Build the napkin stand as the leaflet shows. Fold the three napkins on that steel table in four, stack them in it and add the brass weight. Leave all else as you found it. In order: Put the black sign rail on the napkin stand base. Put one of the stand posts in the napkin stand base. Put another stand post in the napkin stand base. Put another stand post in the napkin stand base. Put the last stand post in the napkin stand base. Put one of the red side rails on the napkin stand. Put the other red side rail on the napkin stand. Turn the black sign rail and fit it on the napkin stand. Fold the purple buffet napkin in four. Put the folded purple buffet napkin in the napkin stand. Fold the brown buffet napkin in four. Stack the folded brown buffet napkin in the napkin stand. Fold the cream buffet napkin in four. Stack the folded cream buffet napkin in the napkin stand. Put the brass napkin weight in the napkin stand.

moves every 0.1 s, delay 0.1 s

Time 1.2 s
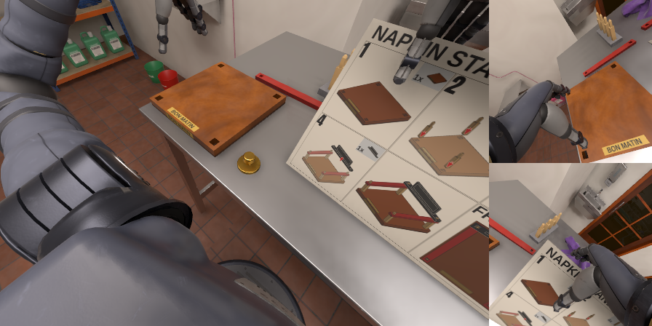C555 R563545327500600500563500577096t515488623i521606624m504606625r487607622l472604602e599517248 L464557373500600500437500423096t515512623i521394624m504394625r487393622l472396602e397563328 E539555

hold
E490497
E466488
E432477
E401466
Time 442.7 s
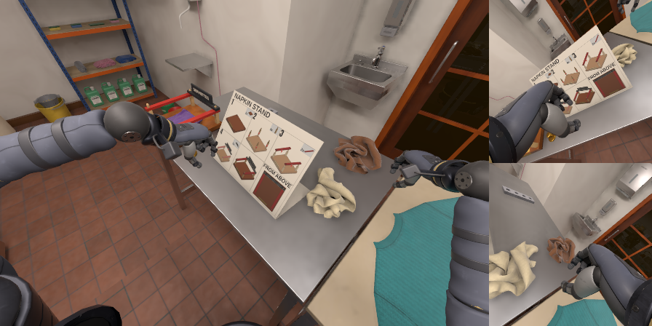C545 R606613344505597525519474595016t515525624i515569625m507544574r490540566l479539560e596625249 L472600351512598512431517430020t515478624i515428626m506457574r490460566l479461559e375565296 E514545

R524522527500508500500
R525522527500508499500
R525522527501508499500
R523521525501508500500
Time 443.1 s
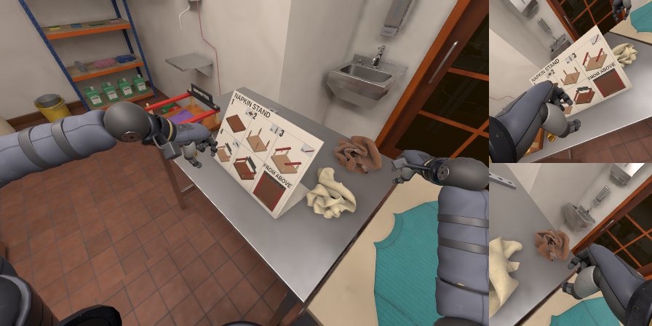C545 R619623356508597524531475592016t515525624i515569625m507544574r490540566l479539560e594623254 L472600351512598512431517430020t515478624i515428626m506457574r490460566l479461559e376565296 E514545

R518517521501507500500
R513512516500505500500
R506506508
R502501502
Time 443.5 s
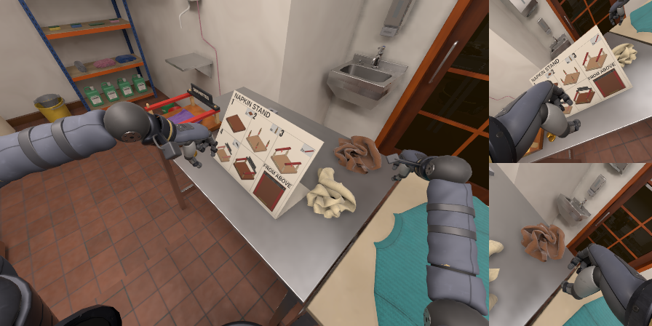C545 R627630364510597523540475588016t515525624i515569625m507544574r490540566l479539560e593621260 L472600351512598512431517430020t515478624i515428626m506457574r490460566l479461559e376565296 E514545

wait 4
R500500501
hold
hold
hold
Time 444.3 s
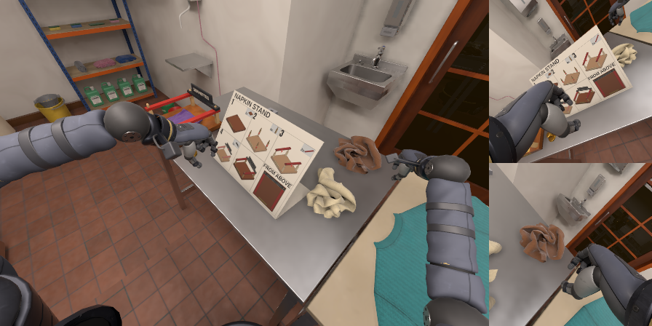C545 R627630365510597523539475588016t515525624i515569625m507544574r490540566l479539560e593620261 L472600351512598512431517430020t515478624i515428626m506457574r490460566l479461559e376565296 E514545

R497502504503502498500t500501500i500499500
R494504509505503497500t501509498i501492498m500500499r500500499l500501499
R489507513507505496500t500503500i499497500m499500500r500500501l500501500
R486508517510507494500t500506499i500495499r500500499
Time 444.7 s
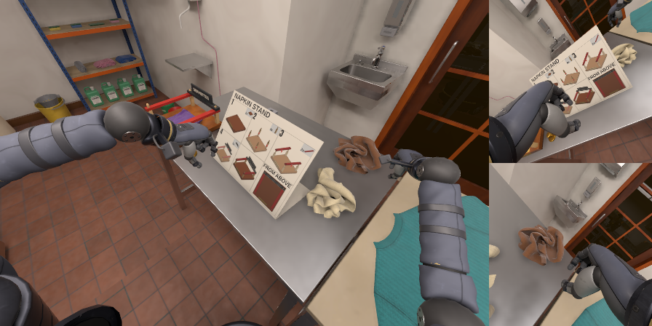C545 R626631367513596526541470586013t515527624i516567625m507544574r490540566l478539559e591622261 L472600351512598512431517430020t515478624i515428626m506457574r490460566l479461559e376565296 E514545

R484510518511508494500t501514496i502487496m500500497r500501498l501500498
R484510518511508494500t500501500i500498500m500499500r500501500l501500500e475509503
R484510519511507493500t501506499i501494499m500500498r500500499l501500498e480506503
R486511518511507493500t499490503i498509503m500500502r500500502l500500501e483504504
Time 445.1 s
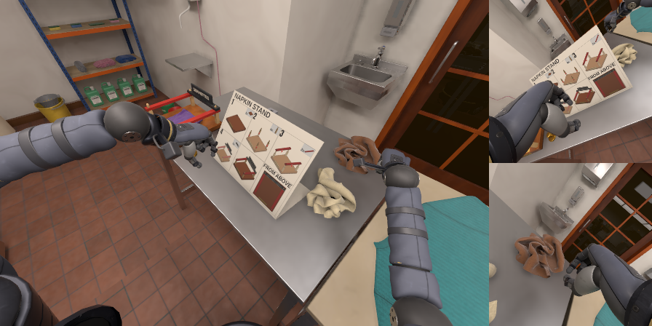C545 R621635375525589538547454576000t516538622i517556623m506544572r490541565l479539558e581626262 L472600351512598512431517430020t515478624i515428626m506457574r490460566l479461559e376565296 E514545

R491512514508505496500e488502505
R496511510504502498500r500500501e495499504
R500510507e502497504
R503511505e505497503
